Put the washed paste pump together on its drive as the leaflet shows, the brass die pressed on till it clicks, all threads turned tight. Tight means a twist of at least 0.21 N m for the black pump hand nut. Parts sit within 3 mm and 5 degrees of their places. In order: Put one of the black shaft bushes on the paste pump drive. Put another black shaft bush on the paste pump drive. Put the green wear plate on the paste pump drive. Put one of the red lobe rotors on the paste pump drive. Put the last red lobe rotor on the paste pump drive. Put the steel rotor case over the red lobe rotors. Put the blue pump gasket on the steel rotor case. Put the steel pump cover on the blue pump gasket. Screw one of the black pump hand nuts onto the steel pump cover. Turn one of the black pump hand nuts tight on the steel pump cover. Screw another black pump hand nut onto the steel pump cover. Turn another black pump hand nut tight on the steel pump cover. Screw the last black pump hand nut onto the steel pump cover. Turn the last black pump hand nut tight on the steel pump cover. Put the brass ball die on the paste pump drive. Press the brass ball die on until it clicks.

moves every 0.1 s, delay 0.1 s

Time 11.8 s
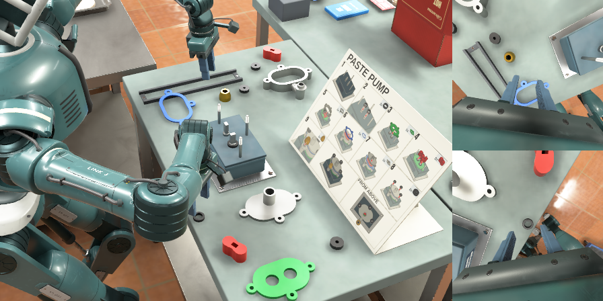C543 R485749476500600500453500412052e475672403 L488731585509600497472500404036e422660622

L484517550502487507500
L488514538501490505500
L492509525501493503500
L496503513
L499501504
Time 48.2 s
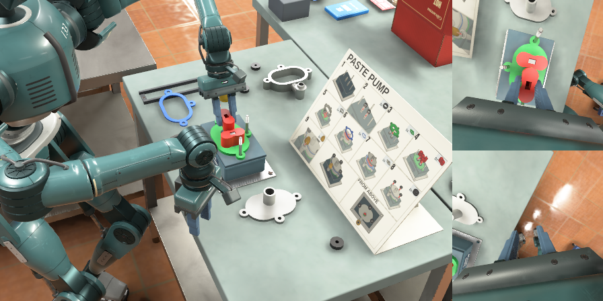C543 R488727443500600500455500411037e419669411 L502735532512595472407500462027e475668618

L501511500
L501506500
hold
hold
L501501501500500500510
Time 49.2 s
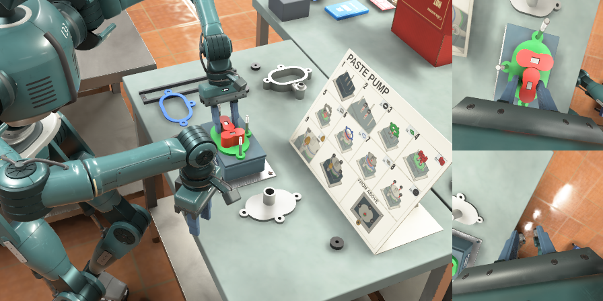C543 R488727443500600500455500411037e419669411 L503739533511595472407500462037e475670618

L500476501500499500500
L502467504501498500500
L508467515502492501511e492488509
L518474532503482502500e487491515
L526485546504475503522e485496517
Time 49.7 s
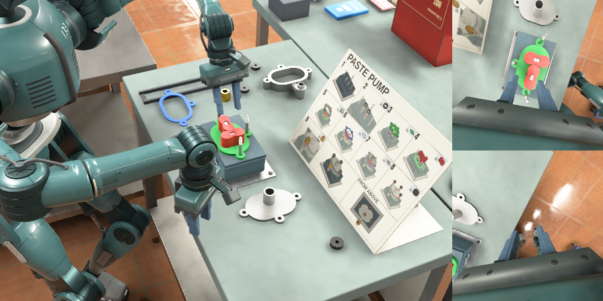C543 R488727443500600500455500411037e419669411 L507724540514596476414500449047e471665622

L528495551505472503500
L528504552505471504511
L528512552504471504500
L528517552503471504508
L527518552503471505500
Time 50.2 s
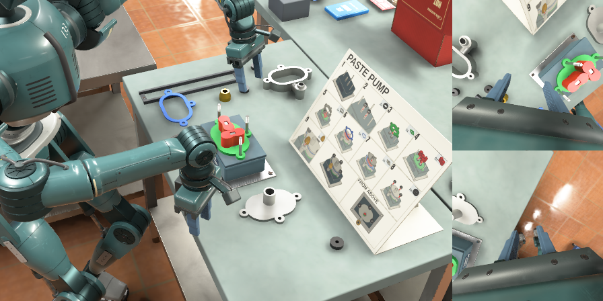C543 R488727443500600500455500411037e419669411 L520726565516598490448500415071e466667629

L526517551503472505508
L526517550502472505500e500501500
L527518550501471505508
L527517549500472506500
L525517547500473506506
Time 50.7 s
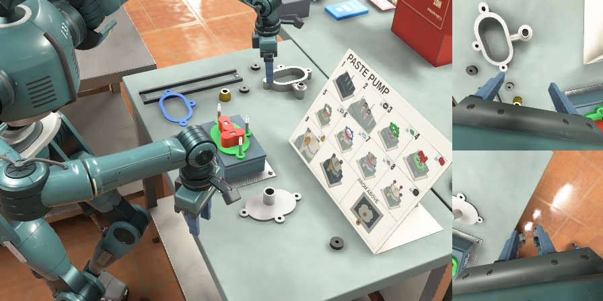C543 R488727443500600500455500411037e419669411 L534735594508600500500500400091e465669630

L523515542500475504500
L518513534499480503503
L513509524499486502500
L508505514500492501500
L504502505
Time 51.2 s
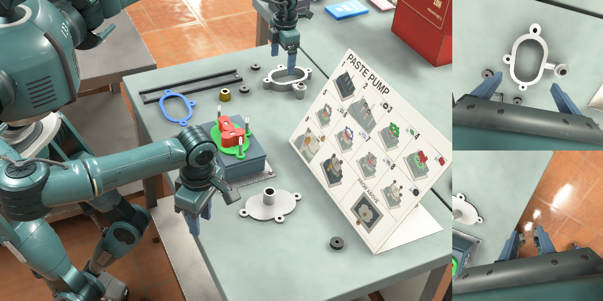C543 R488727443500600500455500411037e419669411 L544742613500600500537500407100e471672623

hold
hold
hold
L499508500
L498517500
L498524499
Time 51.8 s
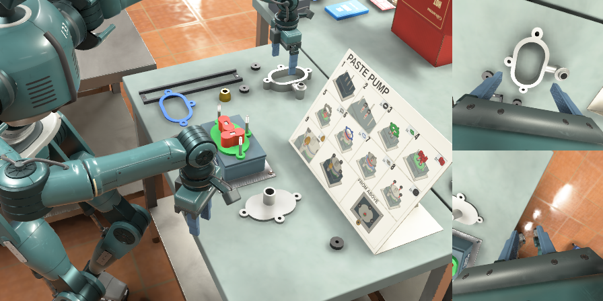C543 R488727443500600500455500411037e419669411 L544744613500600500538500407100e472673622

L498528499500499500500
L499525499
L500520500
L500517500
L500514500
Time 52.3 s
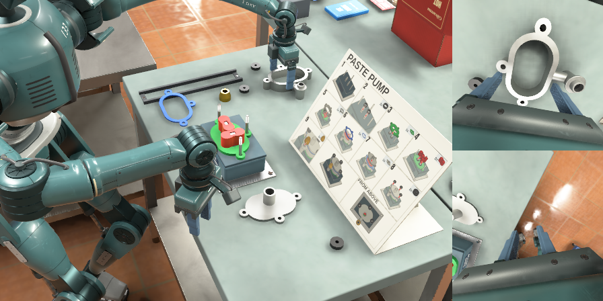C543 R488727443500600500455500411037e419669411 L544757613500600500539500408100e473679620

L500508500
hold
hold
L499500500500500500460
L500500500500500500460
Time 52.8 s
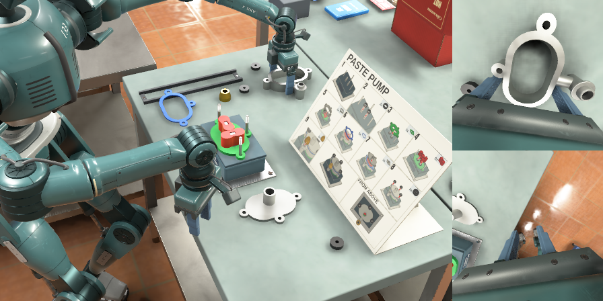C543 R488727443500600500455500411037e419669411 L544760613500600500539500408100e474680620

L500500500500500500460
L500500500500500500460
L500500500500500500490
L500500500500500500490
L500500500500500500490
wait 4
L498490498500502500500e499491503
L496480493500505500500
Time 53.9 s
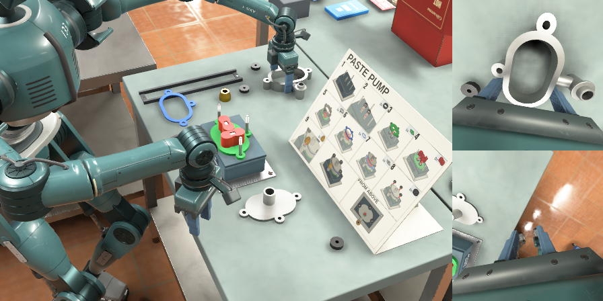C543 R488728443500600500455500411037e419669411 L544760613500600500538500408084e474678620

L491470478500512499500
L483464464500519499500
L477464456499524499500
L475465452499527499500
L475467450499528499500
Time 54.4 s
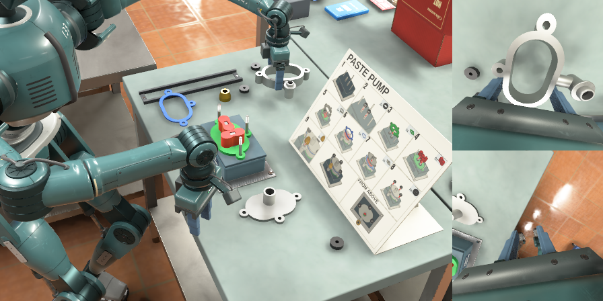C543 R489727443500600500455500411037e419669411 L536748600499600501512501401084e470673625

L475467450499528499500
L474467450499528499500
L474466449499528499500e506486491
L474467448499528499500
L473469448499529500500
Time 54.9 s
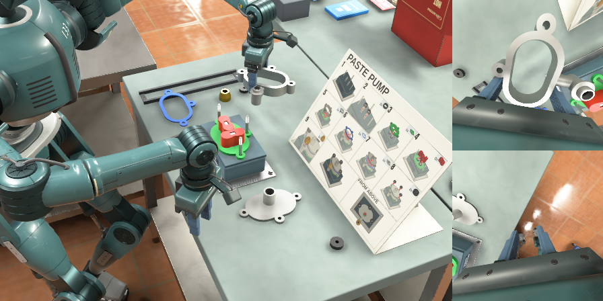C543 R489728443500600500455500411037e419669411 L522732573500600501460501408084e470667624

L472475447499529500500
L472482446499529500500
L473491448499529500500e516490472
L475499454498526500500e514493473
L481503465498519500500e511498478
